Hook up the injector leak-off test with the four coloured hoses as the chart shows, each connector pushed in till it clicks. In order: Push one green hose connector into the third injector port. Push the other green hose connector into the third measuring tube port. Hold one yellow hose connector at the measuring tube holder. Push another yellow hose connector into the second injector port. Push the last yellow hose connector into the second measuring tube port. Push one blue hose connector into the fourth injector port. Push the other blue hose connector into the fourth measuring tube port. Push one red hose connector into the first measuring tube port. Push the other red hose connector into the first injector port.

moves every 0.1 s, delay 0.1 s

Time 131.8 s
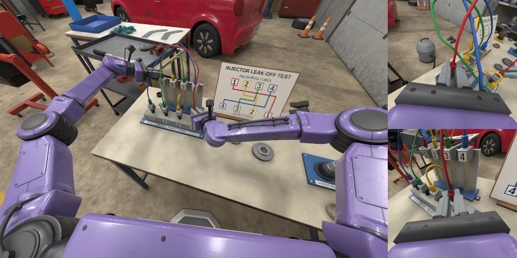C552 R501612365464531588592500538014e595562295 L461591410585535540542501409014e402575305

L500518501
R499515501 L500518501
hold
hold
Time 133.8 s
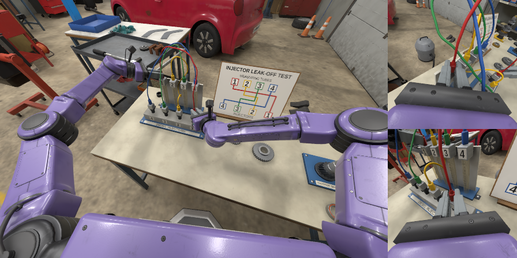C553 R501614365464533587592501538014e595561294 L461593409585537538541500409014e402574304

hold
hold
hold
R501500497 L496499497
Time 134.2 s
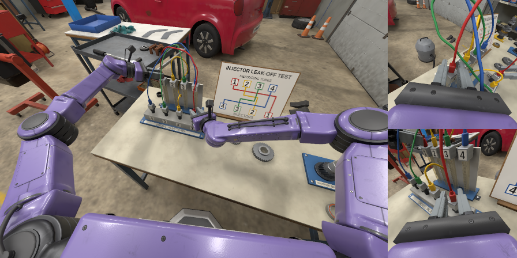C553 R501613365464532587592500538026e595561294 L461592409585536539541500409026e402574305

R503498493 L487495493
R506495486 L474489488
R508492479 L460483482
R510490474 L452480478
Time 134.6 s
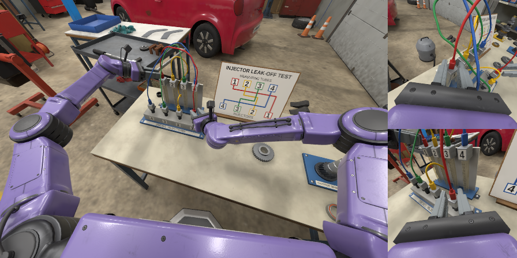C553 R503612361464533587592501538026e597560293 L454589406585536539542500409026e397573301

R511489472 L447478475
R512489472 L446477474
R512490472 L446477474
R512490473 L446477474
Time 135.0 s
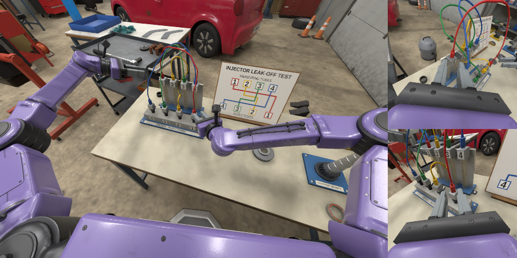C553 R507608352463532587592500539026e602557289 L437582398585536539542501409026e388571293

R511491475e512488488 L446477475
R510492479e510489489 L450479477
R508494484e507492491 L458483481
R505496490e505496494 L471488486
